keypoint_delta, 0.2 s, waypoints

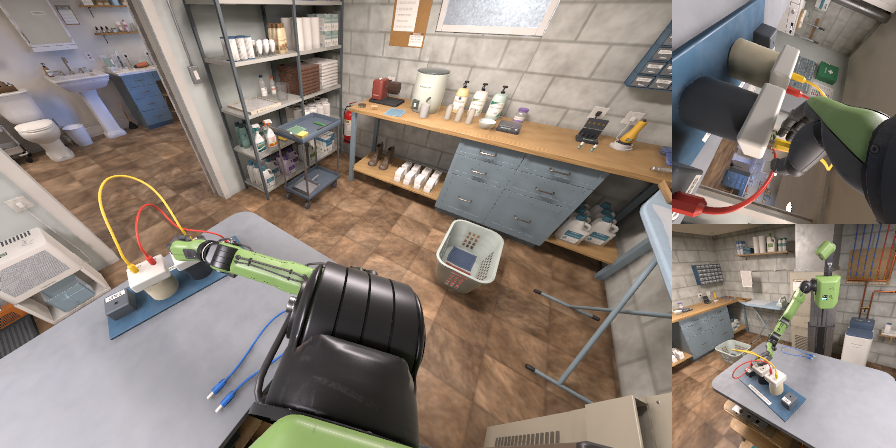R -472 541 487, -44 27 85, -89 -8 -44, 37, tips 15 21 124, 23 72 125, 7 73 125, -10 40 66. Base. Head -77 44. Camera 696, 0 69 72, 100 0 0

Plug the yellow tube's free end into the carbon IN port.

R503490495493498499502498502t500500500i500500500m499501500r500500500
